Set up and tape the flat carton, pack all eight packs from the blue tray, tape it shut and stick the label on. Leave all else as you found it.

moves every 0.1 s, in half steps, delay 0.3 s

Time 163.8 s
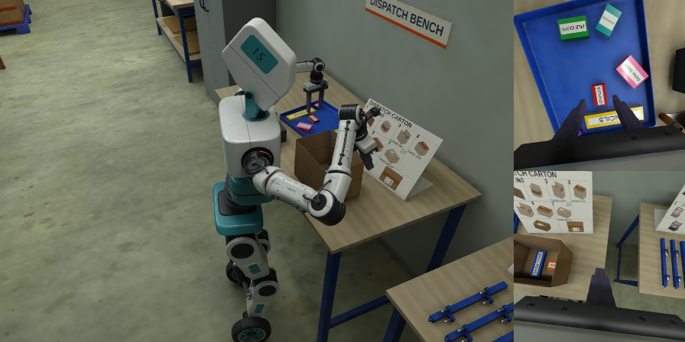C540 R588722517539591517539500408000e540699445 L565791724500600500412500453063e494719699

L500516498
hold
L500500500
L500500500500498500460
L500500500500498500460
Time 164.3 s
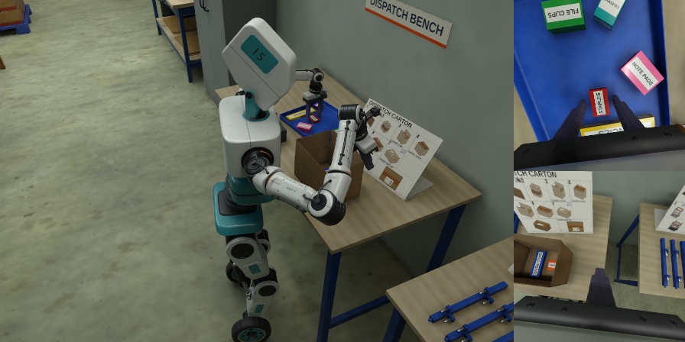C540 R588722518539591517539500408000e540699445 L565803724500600500412500453063e495723699

L500500500500500500460
L500500500500502500460
L500500500500500500490
L500500500500500500490
L500500500500500500490
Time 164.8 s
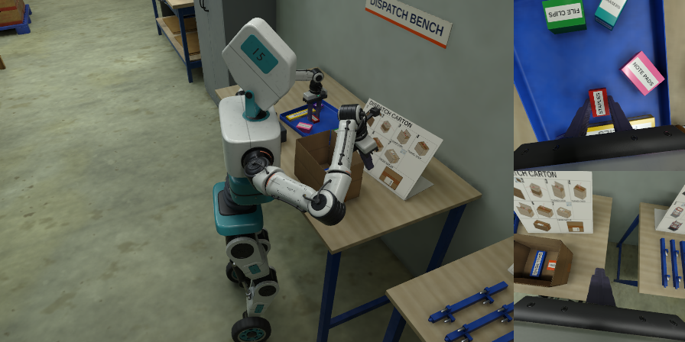C540 R588722517539591517539500408000e540699445 L565803724500600500412500453039e495723699

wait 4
L500462500
L501426494
L500416472
L501426445
L503434418e485480504
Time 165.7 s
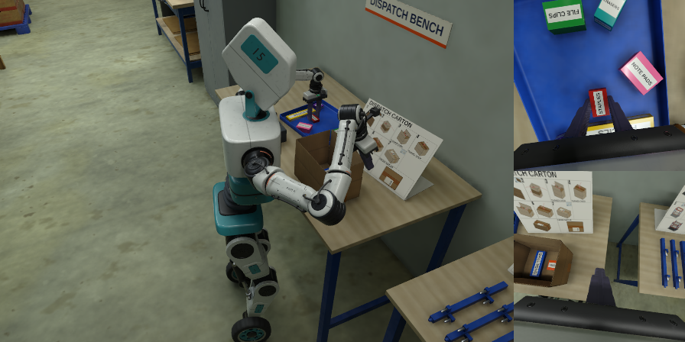C540 R588722518539591517539500408000e540699445 L565800724500600500412500453040e494722699

L502438398498502500500e490482504
L501440391e500486498
L501442391498502502500e514486496
L503442390
L503442388498502500500
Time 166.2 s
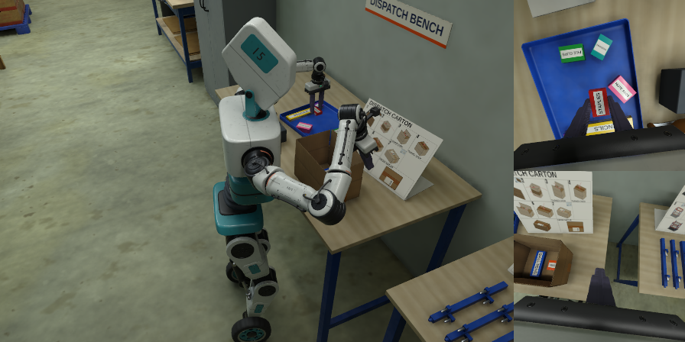C540 R588722518539591517539500408000e540699445 L565779707501600501412501453040e490717700

L505440388498502500500
L505442388
L505444388498502502500
L505448388e557472477
L504456386498502500500e562468470
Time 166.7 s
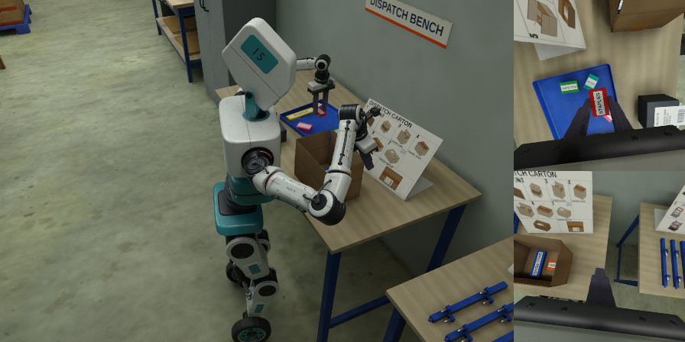C540 R588722518539591517539500408000e540699445 L566763677501600501411501455040e496713699

L504462384498502500500e559462466
L504472382498502500500e562458458
L506480382498502500500e565466451
L507488379e570474442
L507492379498502500500e567474437
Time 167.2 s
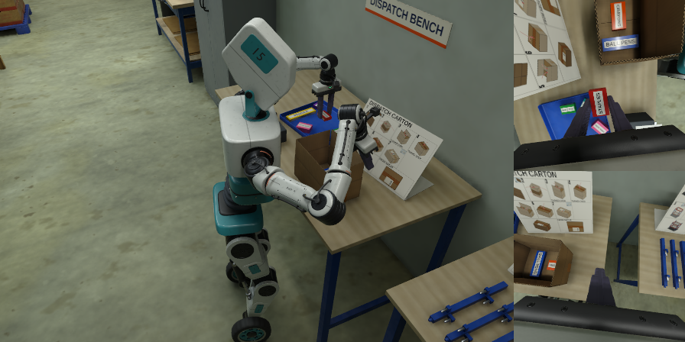C540 R588722518539591516539500408000e540699445 L567750645500600501410501456040e512705691

L507498377
L507500377498502498500
L507500375
L507500377498502500500
L507500377e547482399
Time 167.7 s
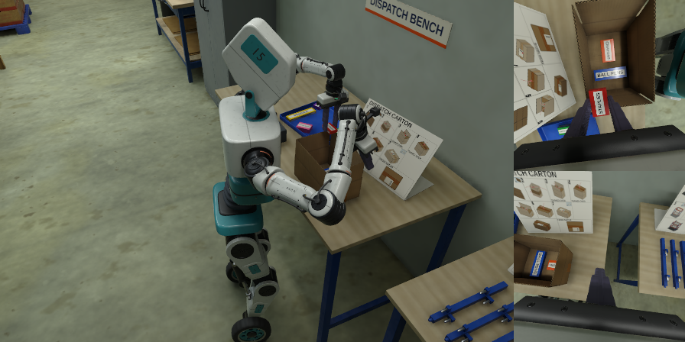C540 R588722518539591516539500408000e540699445 L569747612500600501410500457040e532697674

L508500385500502498500e535482403
L505498428500502498500e519490438
hold
hold
L501500504
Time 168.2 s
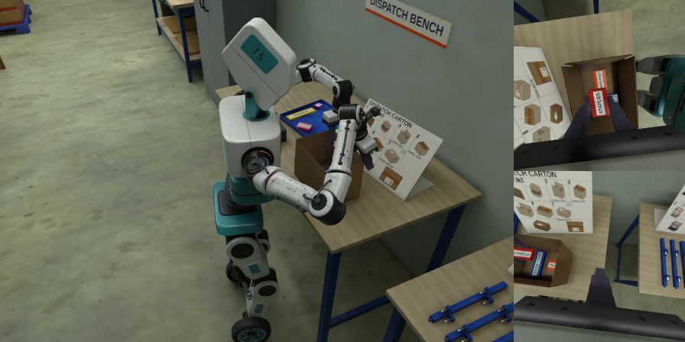C540 R588722517539591516539500408000e540699445 L570747578500600501409500459040e546693647

hold
hold
L500552502
L500604502
L501622504
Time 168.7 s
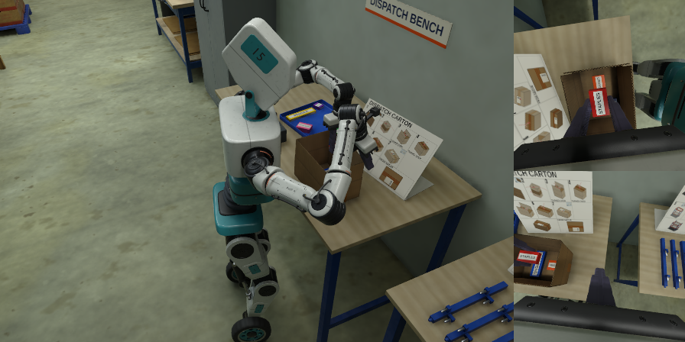C540 R588722517539591517539500408000e540699445 L570747575500600500409500459040e546692645

L500618502e508556511
L498614502e506554509
L498606502e505554505
L500598500e504546499
L500590500
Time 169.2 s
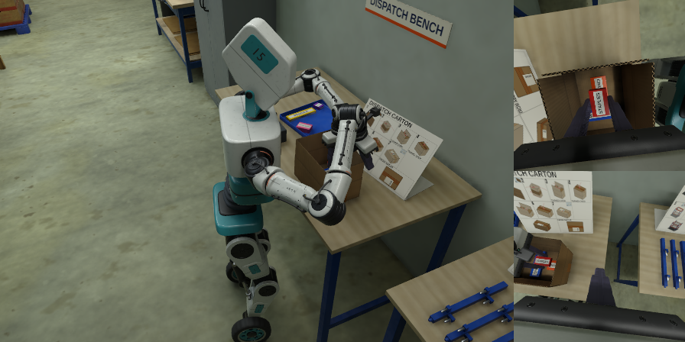C540 R588722517539591517539500408000e540699445 L571772576500600501409500459040e549705647

L500562500
L500534500498500500513
L500514500
L500504500
hold
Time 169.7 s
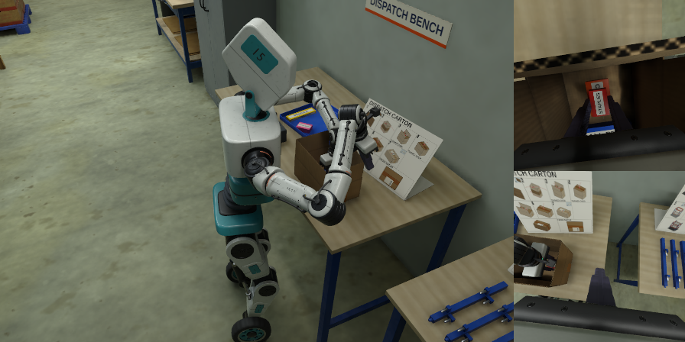C540 R588722517539591517539500408000e540699445 L570797576500600500409500460040e550717647

hold
hold
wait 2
L500454500
L500410500
L500392500e496440503
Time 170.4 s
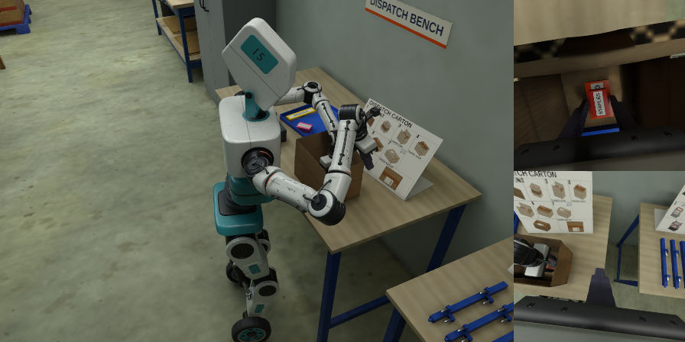C540 R588722517539591517539500408000e540699445 L570799576500600500409500459053e550719647

L500390500502500500500
L500384500
L498380502
L499384508500502500500
L501396520500504500500e485448504
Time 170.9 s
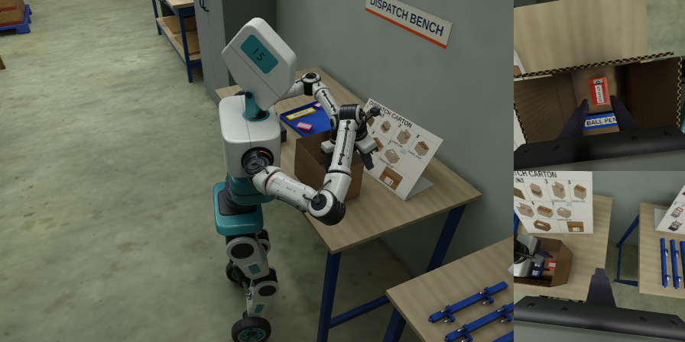C540 R588722518539591517539500408000e540699445 L570777576500600500409500459053e549707648

L505430556500508502500e476468538
L505464592500514502503e469494570
L506482612500518500500e461508585
L506486616500518500500e456510582
L506490612502516502500e449500575
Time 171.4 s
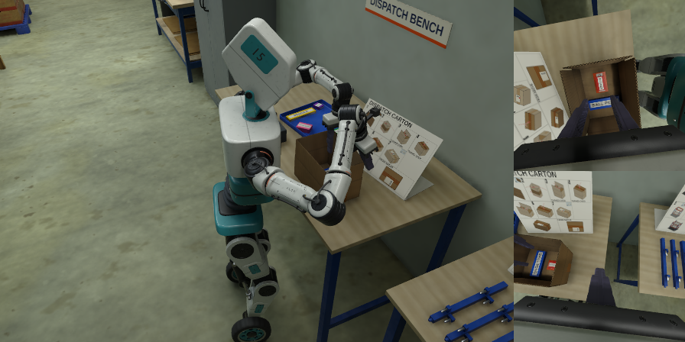C540 R588722517539591517539500408000e540699445 L571748582500600500407500463053e545694652

L505496611502516502500e444494568
L507504608502516500500e445508563
L507516606502516500503e450522556
L506530600500516500500e452530552
L505540598500516500500e455534546
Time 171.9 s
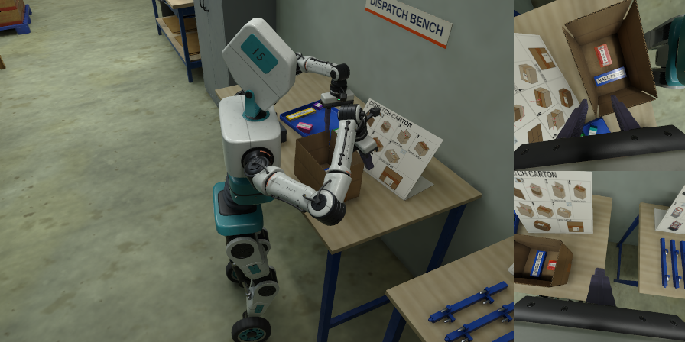C540 R588722517539591517539500408000e540699445 L572745613500600500402500479056e531695674

L505552596502516500500e454536542
L506562592502514500500e457536535
L506568590502514500500e456532531
L504572590502514500503e458530527
L504572590502512500500
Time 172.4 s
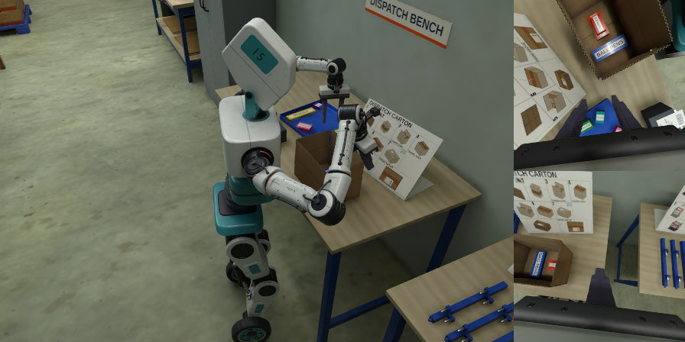C540 R588722518539591517539500408000e540699445 L574754641500600499400500494059e517703688

L506572588500514500500
L506572588500514500500
L505568582502512498500
L502540552502508498500
L501512516
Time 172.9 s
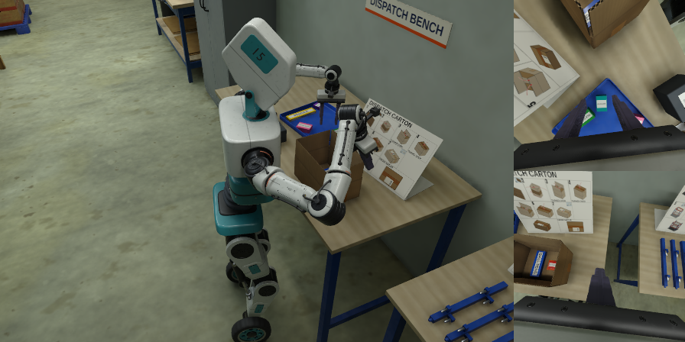C540 R588722517539591517539500408000e540699445 L575773666499600499400499507062e507712695

L502500500
hold
hold
hold
L499536496
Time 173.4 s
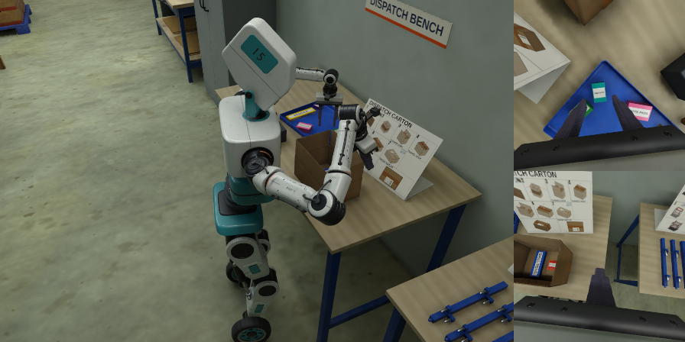C540 R588722517539591517539500408000e540699445 L576783678500600500401500514062e503716697

L499570494
L497578496e502514500
L500566500
L500548500
L500534500
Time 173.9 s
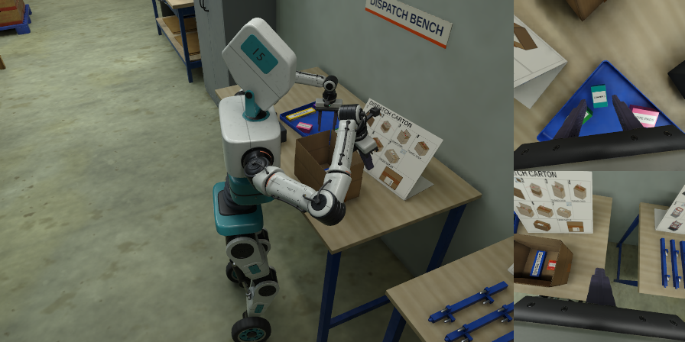C540 R588722518539591517539500408000e540699445 L576793677500600500401500514062e503718697

L500518500
hold
hold
L500498500500500500460
L500500500500500500460
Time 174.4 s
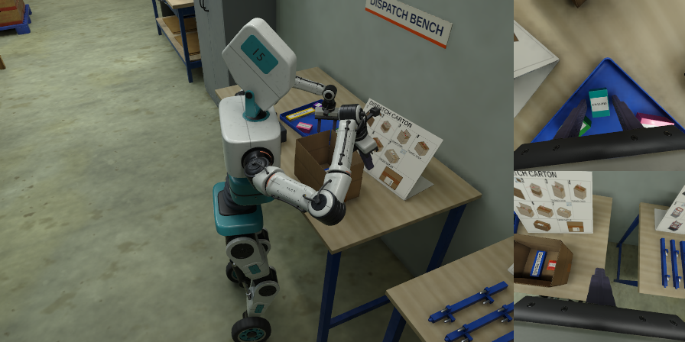C540 R588722518539591517539500408000e540699445 L576803677500600500401500513062e505721696

L500500500500500500460
L500500500500500500460
L500500500500500500460
hold
hold
hold
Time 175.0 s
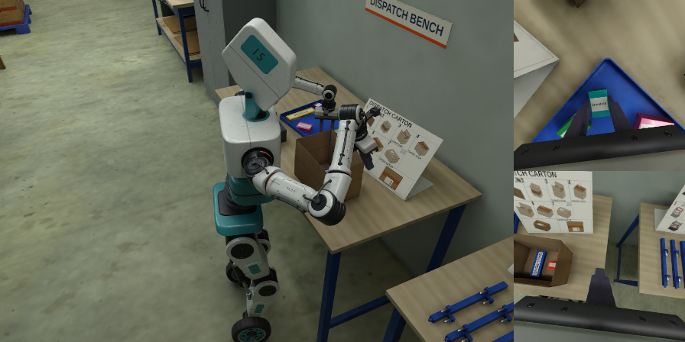C540 R588722517539591517539500408000e540699445 L576803677500600500401500513039e505721696

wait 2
L500464500
L499428496
L497412482500496500500
L494414464500494500500
L493414444500490502500
L493412428500488502500e521470491
L492412422500486502500e524464488
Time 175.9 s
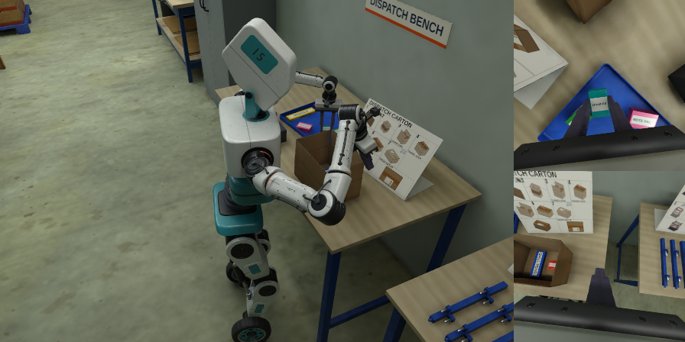C540 R588722517539591517539500408000e540699445 L575788674501600500401501512039e503717697

L491414420498486502500
L491414420498486500500
L491416420498486500500
L491424418500486502500
L492434414500486502500e543458465
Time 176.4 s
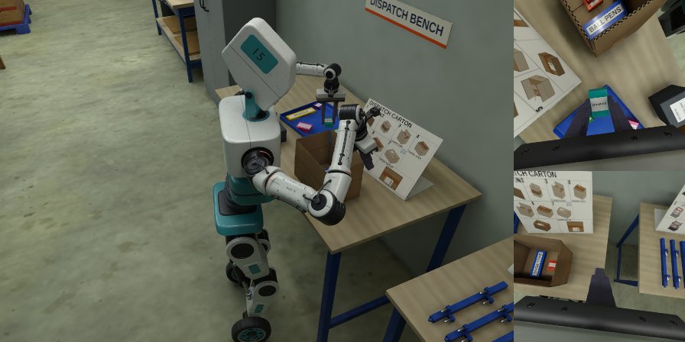C540 R588722517539591517539500408000e540699445 L573764655500600500400500499039e509709694

L494446410498486500500
L495458406498486500500
L496472399498486500500
L498486395500484500500
L499498391500484500500e550474435
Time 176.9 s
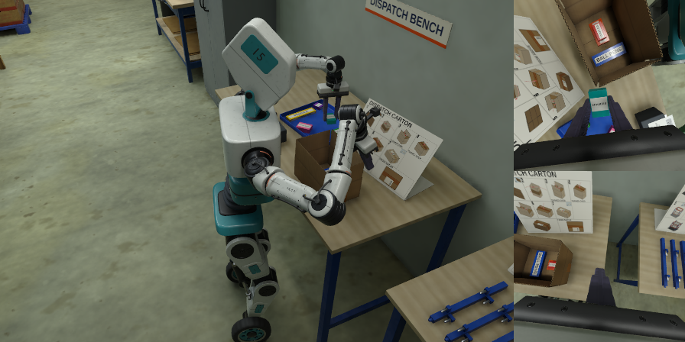C540 R588722517539591516539500408000e540699445 L571745631500600500401500485039e520699685

L500506387498484500500e550476429
L500514385498484500500e549484423
L500516385498484498500e546488418
L500516385498484498500e541490413
L499514393498486498500e533490414
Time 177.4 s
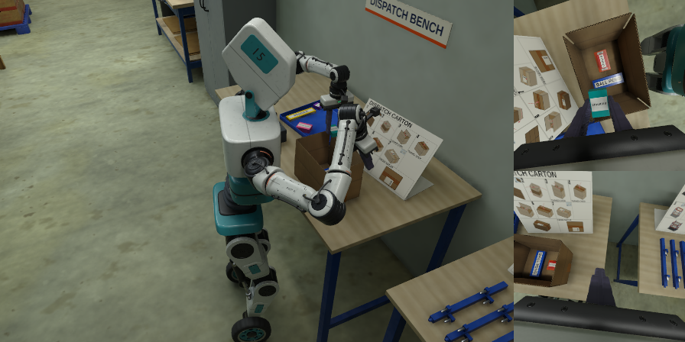C540 R588722517539591516539500408000e540699445 L570743601499600501404500471039e535692667

L500508435498492498500e518496447
L501502480
L500500500498500500500
hold
hold
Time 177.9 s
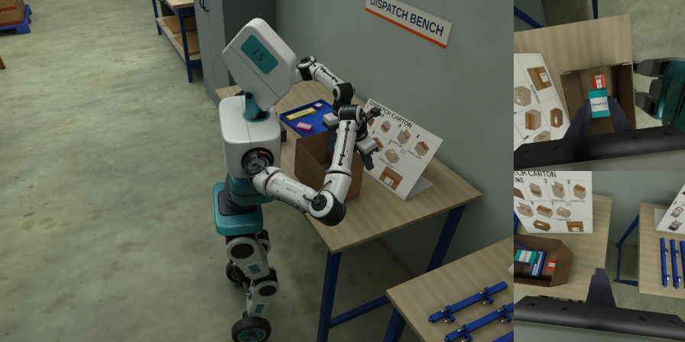C540 R588722517539591517539500408000e540699445 L570747576500600501408500460039e545689646

L500546502
L500596502
L500614502
L500610502e511548506
L498606500e509546505
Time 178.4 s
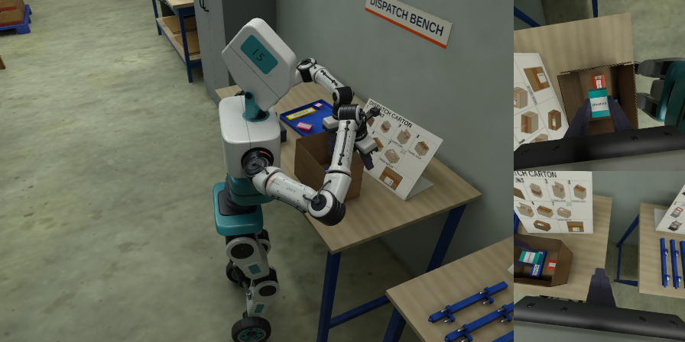C540 R588722517539591517539500408000e540699445 L570754576500600500408500460039e545691646

L498602500e509550503
L500592502e508548499
L500578500e506538497
L500554500
L500532500500500498513
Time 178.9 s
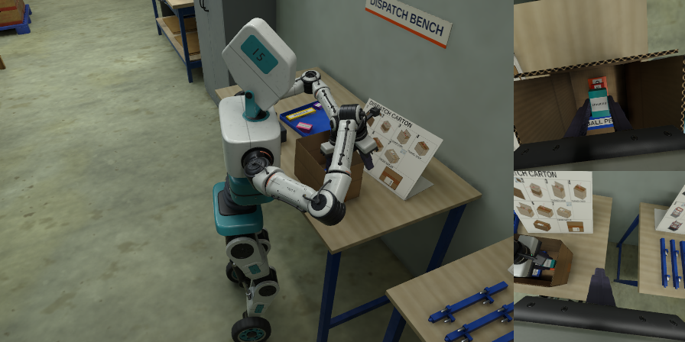C540 R588722517539591517539500408000e540699445 L570784576500600500408500460039e549706648

L500514500
hold
hold
hold
hold
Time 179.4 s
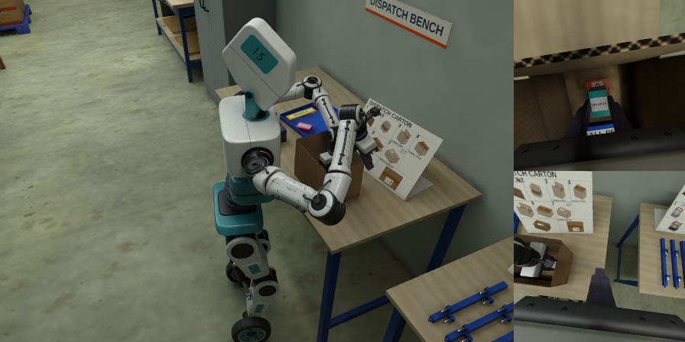C540 R588722518539591517539500408000e540699445 L570795576501600500408501460039e550712647

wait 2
L502454500
L502408500
L500388500
L498384500e490440500
L500378500e487434496
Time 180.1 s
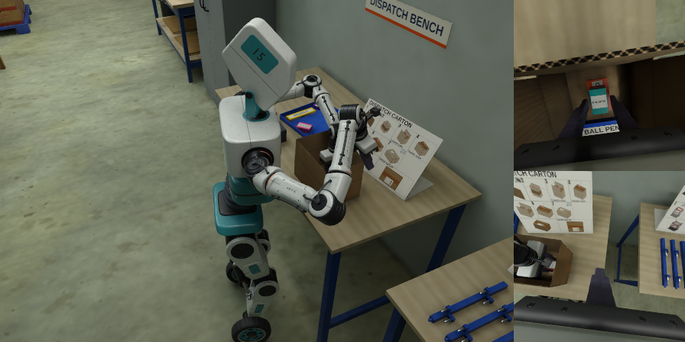C540 R589722518539591517539500408000e540699445 L570788576501600500408501460052e549711647

L501380504500498502500e485440496
L496400525503496504500e481452509
L492424552505492503500
L489452583505486505500
L487476607507482507503
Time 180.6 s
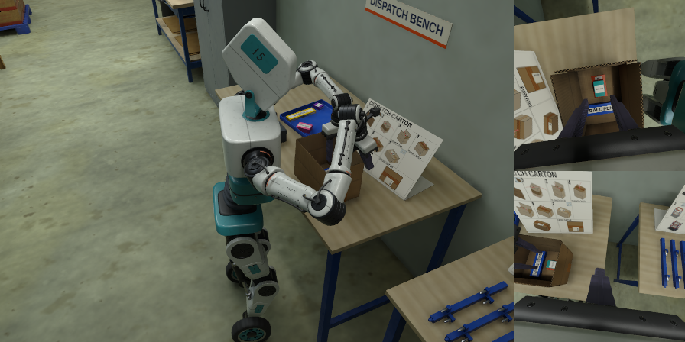C540 R588722517539591517539500408000e540699445 L570755577500600500409500459052e546694648

L484486618507482507500e457500576
L482488618507482507504e451500575
L484490618507482509500e444490568
L484492618509482509503e441488560
L484498614509480507500e440490554
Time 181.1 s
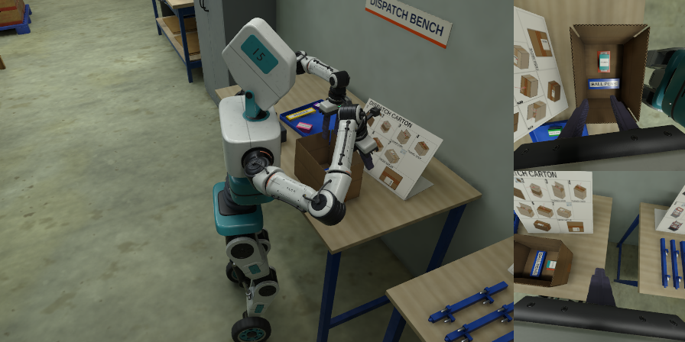C540 R588722518539591517539500408000e540699445 L566745603495600505416498446052e537690664

L483508612507482507500e441496550
L485518610507482507500e447510547
L485526608509482507500e456524541
L486538603509484507500e458530539
L486548601507484507503e459532535
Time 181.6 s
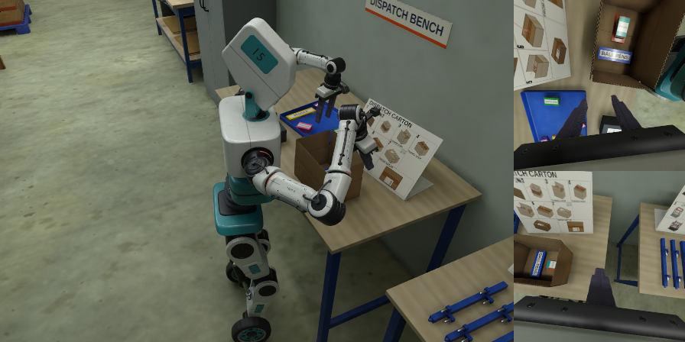C540 R588722517539591517539500408000e540699445 L562745635487599509427497432058e520688681

L486556601507484507500
L487560599507484505504
L487562597509484505500
L485564598509486505500
L487564597507486505500
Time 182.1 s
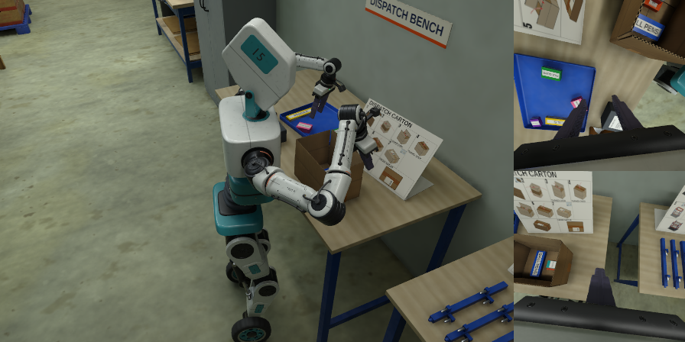C540 R588722517539591517539500408000e540699445 L558758664479597512439496421062e508697692

L487564597507484505500e478522512
L487564597507484505503e485514506
L488558589507486503500
L493534556504492501500
L499510518
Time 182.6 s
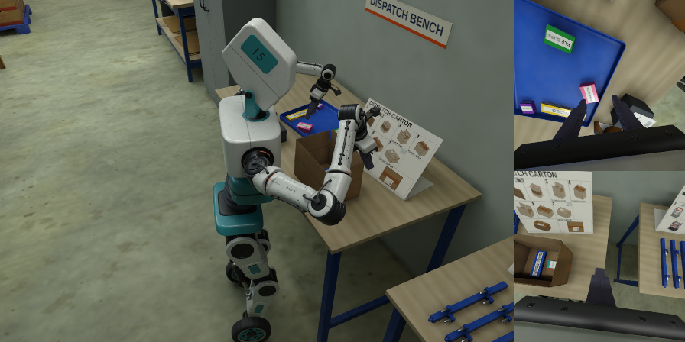C540 R588722518539591517539500408000e540699445 L554776691471595514452498412065e500706697

hold
hold
L502500498502500500500
hold
L502520498
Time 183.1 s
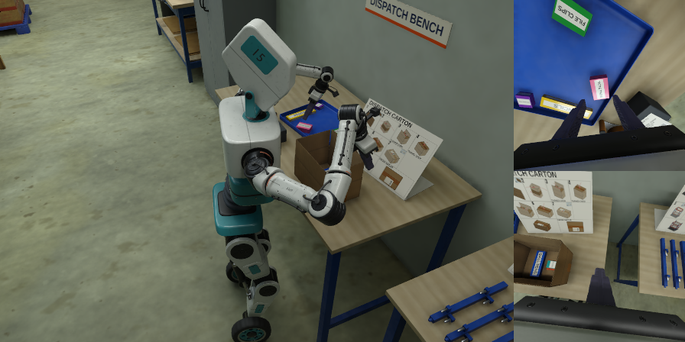C540 R588722517539591517539500408000e540699446 L552782701469594514456500410065e499708698

L502554498
L502574498500502500500
L500572500
L500558500
L500542500
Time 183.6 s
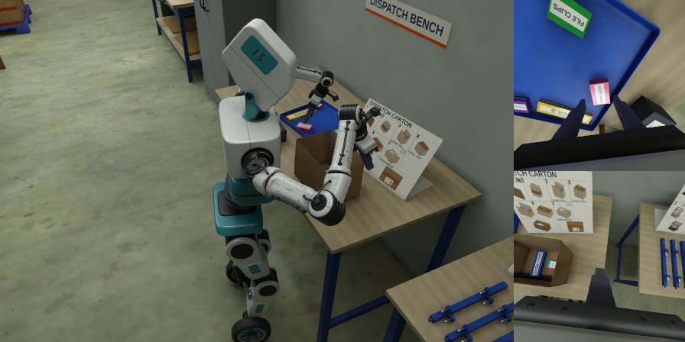C540 R588722517539591517539500408000e540700446 L553790700469594515456500410065e500710697

L502526500
hold
hold
L500498500500500500460
L500500500500500500460
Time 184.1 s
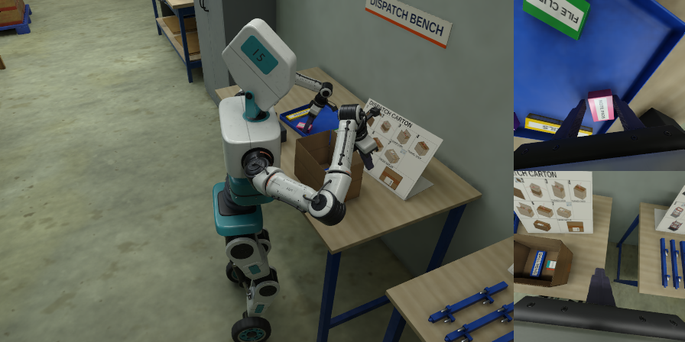C540 R588722518539591517539500408000e540700446 L553802700469594515456500410065e503714697

L500500500500500500460
L500500500500500500460
L500500500500500500490
L500500500500500500490
L500500500500500500490
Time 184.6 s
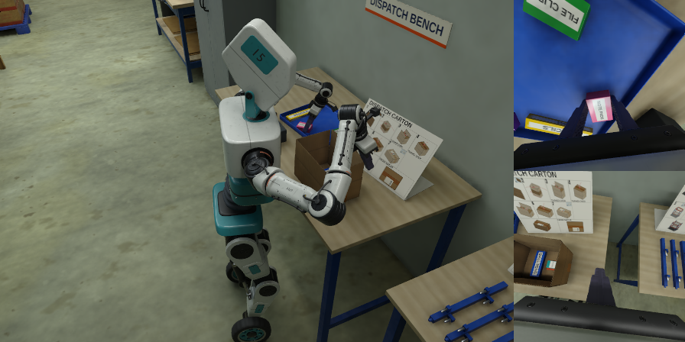C540 R588722517539591517539500408000e540700446 L553802700469594516456500410052e503714697

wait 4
L500462498
L501424494e483474505
L502410473500504500500e488470502
L504416451500510500500e503468495
L509422428500514502500e513472492
L512422411498516502500e524474488
L511422405498518502500e532468483
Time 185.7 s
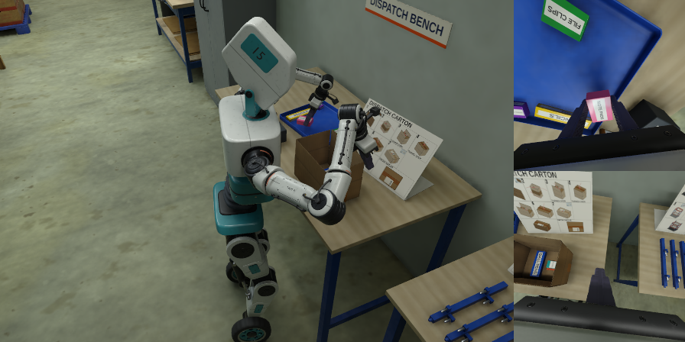C540 R588722518539591517539500408000e540699445 L553789698471594516454501411052e500710697

L511424403500518502500e541462475
L513424401500518502500e545448466
L513428401498518502500e542432459
L511434401498518500500e539430453
L510442397498520500500e540432445
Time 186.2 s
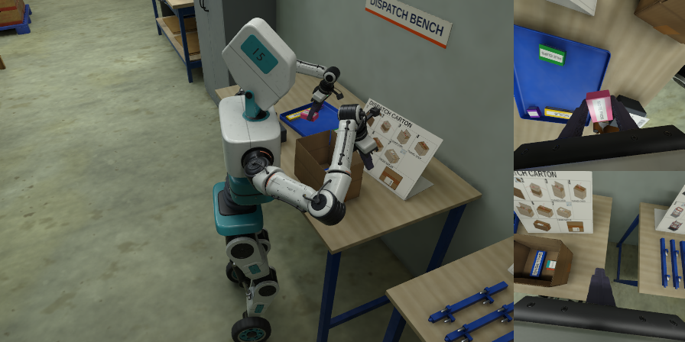C540 R588722518539591516539500408000e540699445 L556767674473594521441501419052e507701693

L507454394498520500500e543438437
L509464389500520500500e546452434
L508476385500522500500e552466429
L506486382498524500500e553474425
L505494380498524500500e552480419
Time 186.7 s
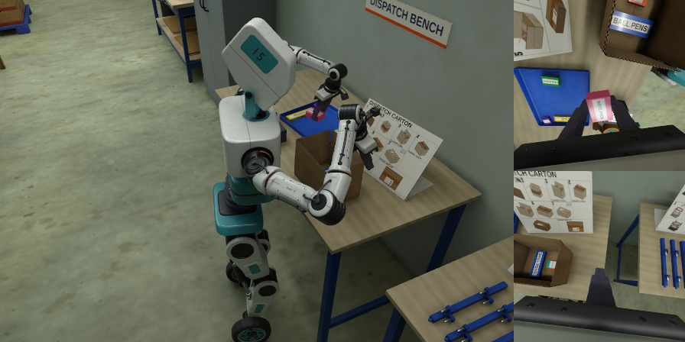C540 R588722518539591516539500408000e540699445 L559750646477594525427500432052e518683679

L505498378498524500500e549486411
L505500376498524500500e545490404
L504500384498522500500e538494407
L501502429498514500500
L501502478
